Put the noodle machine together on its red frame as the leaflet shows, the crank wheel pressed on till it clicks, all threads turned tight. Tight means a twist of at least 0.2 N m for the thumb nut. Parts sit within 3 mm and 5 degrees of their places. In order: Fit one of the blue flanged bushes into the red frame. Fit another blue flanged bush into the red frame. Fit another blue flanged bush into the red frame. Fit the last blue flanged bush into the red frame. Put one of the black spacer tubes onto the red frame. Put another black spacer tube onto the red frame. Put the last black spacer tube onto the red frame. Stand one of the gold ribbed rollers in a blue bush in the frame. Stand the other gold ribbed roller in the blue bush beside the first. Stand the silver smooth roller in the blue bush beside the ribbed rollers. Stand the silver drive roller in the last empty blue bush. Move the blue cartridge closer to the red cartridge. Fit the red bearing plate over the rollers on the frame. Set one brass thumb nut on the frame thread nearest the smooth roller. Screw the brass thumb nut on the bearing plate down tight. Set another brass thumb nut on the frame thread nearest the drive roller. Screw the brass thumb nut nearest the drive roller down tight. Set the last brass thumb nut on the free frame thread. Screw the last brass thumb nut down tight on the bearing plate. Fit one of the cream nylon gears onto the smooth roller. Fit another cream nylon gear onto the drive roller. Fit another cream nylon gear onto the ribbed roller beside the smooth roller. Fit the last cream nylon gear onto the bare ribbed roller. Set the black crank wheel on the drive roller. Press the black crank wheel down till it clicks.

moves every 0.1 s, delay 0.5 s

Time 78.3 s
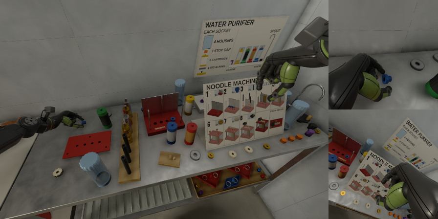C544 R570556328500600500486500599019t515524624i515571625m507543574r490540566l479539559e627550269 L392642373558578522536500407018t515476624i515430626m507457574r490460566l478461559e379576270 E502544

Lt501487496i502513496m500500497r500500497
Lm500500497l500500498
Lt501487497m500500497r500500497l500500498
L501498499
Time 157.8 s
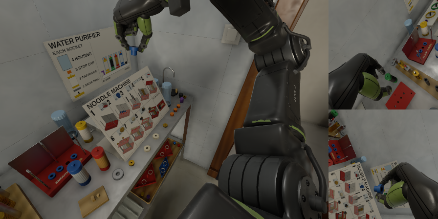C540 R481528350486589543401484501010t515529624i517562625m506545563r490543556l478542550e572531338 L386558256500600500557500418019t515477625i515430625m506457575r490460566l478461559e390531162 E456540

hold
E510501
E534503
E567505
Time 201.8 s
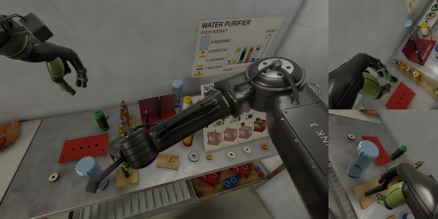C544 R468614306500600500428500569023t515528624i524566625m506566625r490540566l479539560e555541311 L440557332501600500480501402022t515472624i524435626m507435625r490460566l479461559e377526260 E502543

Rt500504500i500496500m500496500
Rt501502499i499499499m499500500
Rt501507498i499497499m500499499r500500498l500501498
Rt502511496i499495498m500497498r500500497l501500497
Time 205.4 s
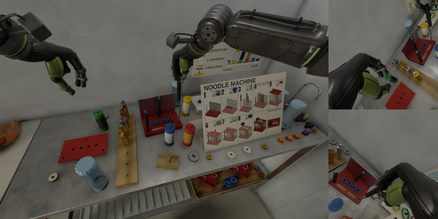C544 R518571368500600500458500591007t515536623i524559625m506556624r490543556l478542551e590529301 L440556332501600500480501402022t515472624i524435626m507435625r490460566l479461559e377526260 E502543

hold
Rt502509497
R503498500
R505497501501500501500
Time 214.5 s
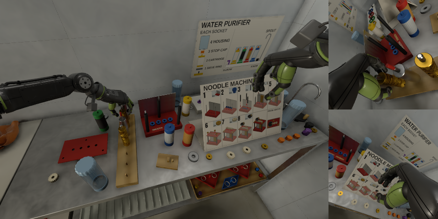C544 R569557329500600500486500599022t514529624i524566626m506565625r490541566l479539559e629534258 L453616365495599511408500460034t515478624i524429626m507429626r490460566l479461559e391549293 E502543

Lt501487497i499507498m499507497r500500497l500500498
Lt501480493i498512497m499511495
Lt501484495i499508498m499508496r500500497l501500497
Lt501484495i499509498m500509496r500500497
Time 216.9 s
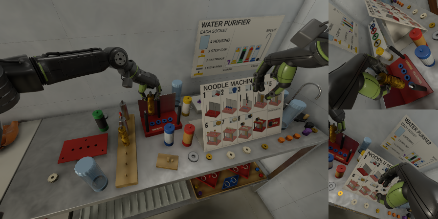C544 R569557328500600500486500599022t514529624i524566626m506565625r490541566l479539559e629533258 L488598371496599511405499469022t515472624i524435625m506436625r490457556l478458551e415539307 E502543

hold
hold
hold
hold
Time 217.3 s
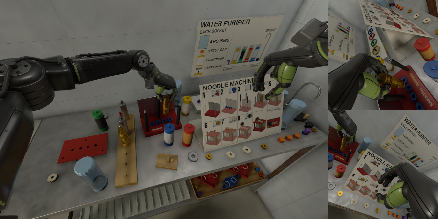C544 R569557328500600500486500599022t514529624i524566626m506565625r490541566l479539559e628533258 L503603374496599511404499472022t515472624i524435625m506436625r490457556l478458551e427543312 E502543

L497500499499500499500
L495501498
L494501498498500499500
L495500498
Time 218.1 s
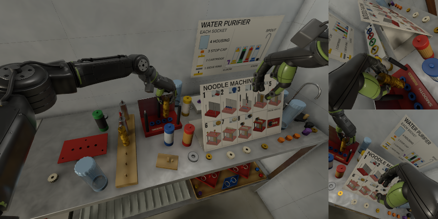C544 R569557328500600500486500599022t514529624i524566626m506565625r490541566l479539559e628533258 L502606374497599511404500473022t515472624i524435625m506436625r490457556l478458551e427544312 E502543

hold
hold
hold
hold
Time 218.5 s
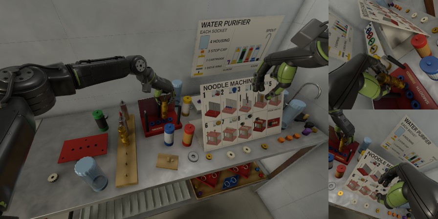C544 R569557328500600500486500599022t514529624i524566626m506565625r490541566l479539559e628533258 L501607373498600508404501472022t515472624i524435625m506436625r490457556l478458551e426546312 E502543

L499497499
hold
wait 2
L499501498
L499503498
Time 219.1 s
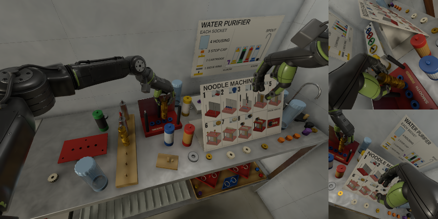C544 R569557328500600500486500599022t514529624i524566626m506565625r490541566l479539559e628533258 L500607373499600508404501473022t515472624i524435625m506436625r490457556l478458551e425546312 E502543

L498504498
L499504499
L499505499
L499504499
L499502499
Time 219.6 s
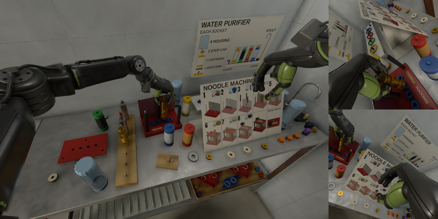C544 R569557328500600500486500599022t514529624i524566626m506565625r490541566l479539559e629533258 L500607373499600508404501473022t515472624i524435625m506436625r490457556l478458551e425546312 E502543

hold
hold
hold
L499501498
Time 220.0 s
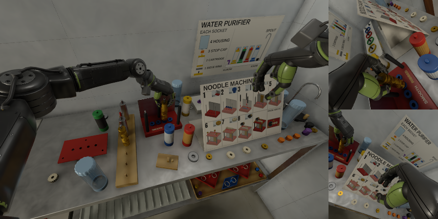C544 R569557328500600500486500599022t514529624i524566626m506565625r490541566l479539559e629533258 L500610373499600508404501473022t515472624i524435625m506436625r490457556l478458551e425548312 E502543

L499504498
L499506499
L499505499
hold
hold
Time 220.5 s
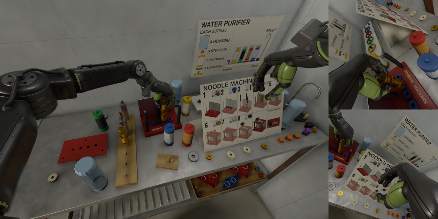C544 R569557328500600500486500599022t514529624i524566626m506565625r490541566l479539559e629533258 L500611373499600508404501473022t515472624i524435625m506436625r490457556l478458551e425549312 E502543

hold
L499499499
hold
L499500499t501488497i499507498m500506498
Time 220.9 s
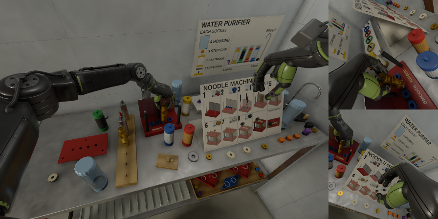C544 R569557328500600500486500599022t514529624i524566626m506565625r490541566l479539559e629533258 L500614373499600508404501473022t515472624i524435625m506436625r490457556l478458551e426550312 E502543

Lt499500500i500501500m500501500
Lt500502500i500498500m500498500
Lt500503500i500495500m500496500
Lt500509500i500490500m500489500r500501502l500501501
Li500491500m500490500r500503503l500500503
Lt500505500i500495500r500501505l500501504
Lm500498500r500501503l501503504
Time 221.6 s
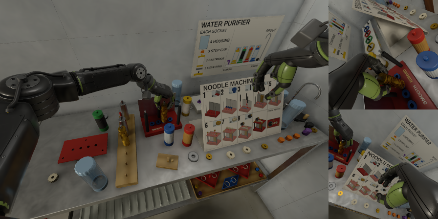C544 R569557328500600500486500599022t514529624i524566626m506565625r490541566l479539559e629534258 L500614373499600508404501473023t515473624i524435625m506435625r490457556l478458551e426550312 E502543

Lr500500502l501502505
Lr500500502
Lr500500502
Lr500500502l500500502
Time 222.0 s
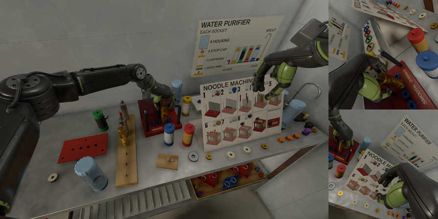C544 R569557328500600500486500599022t514529624i524566626m506565625r490541566l479539559e628533258 L500614373499600508404501473040t514481624i524426625m506426625r490458558l478459552e426551312 E502543

L499490499r500500502
L499476498r500500502e500486499
L495464496500502500500r500500502e496480497
L489460492501505500500
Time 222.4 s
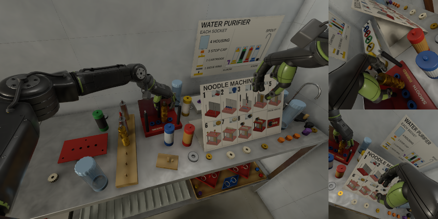C544 R569557328500600500486500599022t514529624i524566626m506565625r490541566l479539559e628533258 L500614373499600508404501473043t514482624i524424625m506424625r490459562l479461558e426550312 E502543

L478466485501508500500r500501501
L464478476501511500500
L454486470501513500500e458497481
L451488469501514500500
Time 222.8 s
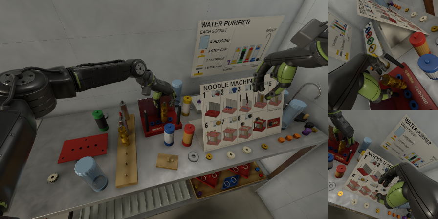C544 R569557328500600500486500599022t514529624i524566626m506565625r490541566l479539559e628533258 L500608373499600508404501473043t514482624i524424625m506424625r490459565l478461560e425548312 E502543

L452488468501514501500
L453489468501513501500
L454496469500513501500e467503474
L455507470500513501500
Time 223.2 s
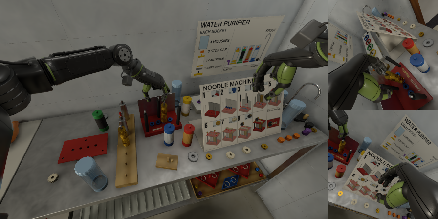C544 R569557328500600500486500599022t514529624i524566626m506565625r490541566l479539559e628534258 L489596366500600510401501486043t514482624i524424625m506424625r490460566l478461560e415542308 E502543

L465519477500513500500
L479531486500511500500
L491529494500508501500
L497515498
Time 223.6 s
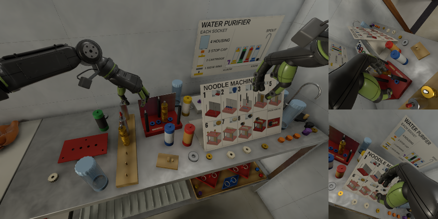C544 R569557328500600500486500599022t514529624i524566626m506565625r490541566l479539559e629533258 L470591352501599512400501505043t514482624i524424625m506424625r490460566l478461560e397542297 E502543

L500502499
hold
hold
hold
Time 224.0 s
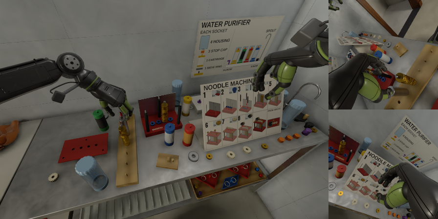C544 R569557329500600500486500599022t514529624i524566626m506565625r490541566l479539559e629533259 L457600344503599512403501523043t514482624i524424625m506424625r490460566l478461560e388547289 E502543

hold
L500499500
hold
hold
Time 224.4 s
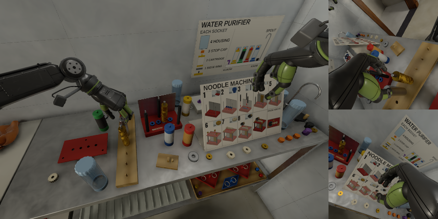C544 R569557329500600500486500599022t514529624i524566626m506565625r490541566l479539559e629533258 L457602344503599512403500524043t514482624i524424625m506424625r490460566l478461560e388549289 E502543

hold
L502509493
L503519487e496505496
L502523488e496507496
L501521493e498506498
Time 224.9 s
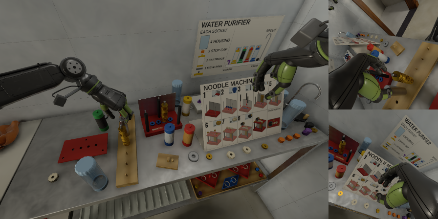C544 R569557329500600500486500599022t514529624i524566626m506565625r490541566l479539559e629533258 L457602344503599512403500524043t514482624i524424625m506424625r490460566l478461560e388549289 E502543

L500520496
L500517498
L500511499
hold
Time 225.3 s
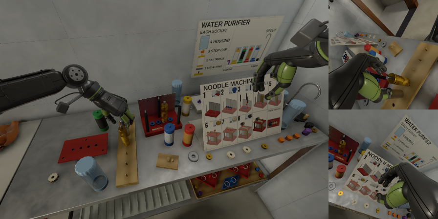C544 R569557329500600500486500599022t514529624i524566626m506565625r490541566l479539559e629534258 L458608341503599511403500524043t514482624i524424625m506424625r490460566l478461560e387550288 E502543

hold
hold
L500498499t501488500i500512500m501512500
L501498500
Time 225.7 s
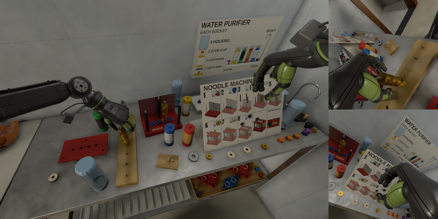C544 R569557329500600500486500599022t514529624i524566626m506565625r490541566l479539559e629534258 L458616340503599511403500524043t514482624i524424625m506424625r490460566l478461560e387553288 E502543

L501498500t500493500i500504500m500507500
Lt500496499i499502499m500501499l501500499
Lt501486496i499507498m499504497r500500497l501500497
Lt502478492i498512496m499509495
Lt502479493i498513496m500509496r500500497l501500497
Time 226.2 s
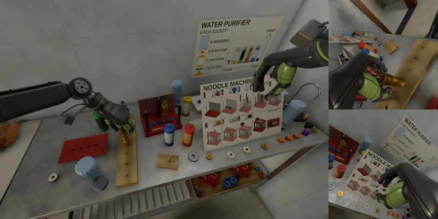C544 R569557329500600500486500599022t514529624i524566626m506565625r490541566l479539559e629534258 L458617340503599512403500524031t515477624i524431626m506430626r490460566l478461560e387554288 E502543

Lt502479493i498515496m500510497r500500497l501500497
Lt502482495i499513497m500508498r500500497
Lt501486496i499511497m500506498r500500497l500500498
Lr500500497l500500498
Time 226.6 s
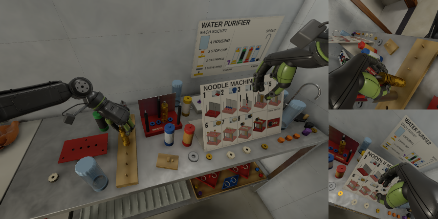C544 R569557329500600500486500599022t514529624i524566626m506565625r490541566l479539559e629534258 L458616340503599511403500524023t515472624i524433625m506435624r490460564l479461558e387554288 E502543

Li498510497m500505498l500500498
L500496499r500499498l500499498
L500483498
L500468498501499500500
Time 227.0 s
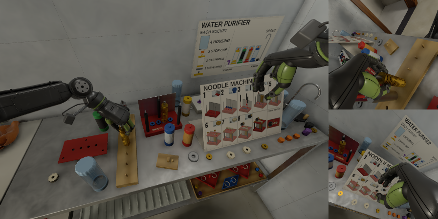C544 R569557329500600500486500599022t514529624i524566626m506565625r490541566l479539559e629534258 L458616340503599511403500524022t515471624i524433625m506436624r490460561l479461555e387554288 E502543

L500459498501494500500t502483495m500506498r499499499l500499499e495483493
L500456499500489500500t502481494i498511497m500507498e495480492
L500454499499485499500t503478493i498513496m500508497r499499499l500499499e494481490
L500453499500482499500t503477492m499509497r500498499e494481489
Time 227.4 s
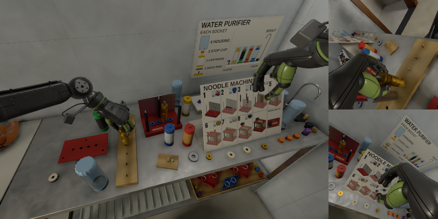C544 R569557329500600500486500599022t514529624i524566626m506565625r490541566l479539559e629534258 L458616340503599511403500524022t515472624i524434625m506436624r491460558l479460552e387554288 E502543

L501455499500481500500e496480490
L503455500500480500500i498514496
L507456502500480500500
L511457505500481500500
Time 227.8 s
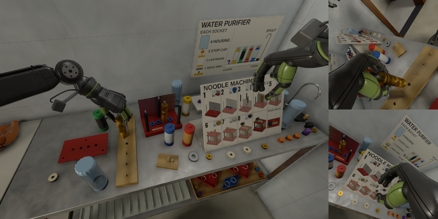C544 R569557328500600500486500599022t514529624i524566626m506565625r490541566l479539559e629534258 L458599340501599512401500513022t515472624i524433625m506436625r490459557l478459551e385547286 E502544

L519462510499481500500
L525467514500480500500e521472513
L531476517500480500500e526471515
L534482520500480499500e531474518
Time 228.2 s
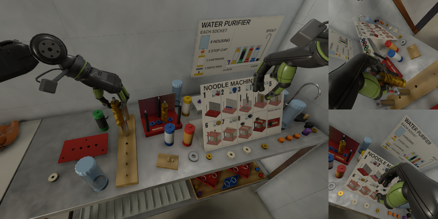C544 R569557329500600500486500599022t514529624i524566626m506565625r490541566l479539559e629534258 L459580341498599512401500484022t515471624i524433625m505436625r490457556l478459551e383539281 E502543

L536490521500480499500e535477520
L537494522500481500500e539479520
L537497521500481500500e542481519
L537499522501480500500e545483518
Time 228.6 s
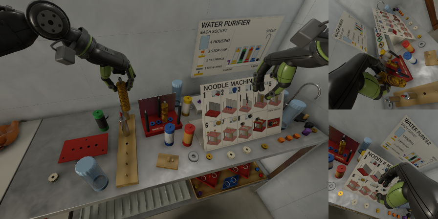C544 R569557329500600500486500599022t514529624i524566626m506565625r490541566l479539559e629533258 L468565346494599511410500457022t515471624i524433625m505436625r490457556l478459551e389529284 E502543

L537500522501480500500e548486516
L536503521500480499500e550490515
L534510520500480499500e550496514
L531518519501481500500e549501513
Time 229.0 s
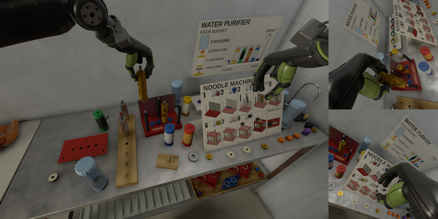C544 R569557329500600500486500599022t514529624i524566626m506565625r490541566l479539559e629533258 L483562356491599508426499433022t515471624i524433625m505436625r490457556l478459551e404518292 E502543

L525527516500481500500e545507512
L519533512500480500500e540511510
L511538507501480500500e531516510
L505540503501482499500e521522512
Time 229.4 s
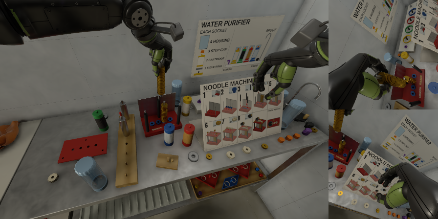C544 R569557328500600500486500599022t514529624i524566626m506565625r490541566l479539559e628533258 L499563366490599506449500414022t515471624i524433625m505436625r490457556l478459551e424512300 E502543

L500537500500489499500
L499534499t502478492i498515495
L499533499e501523510
L499533499e499526510
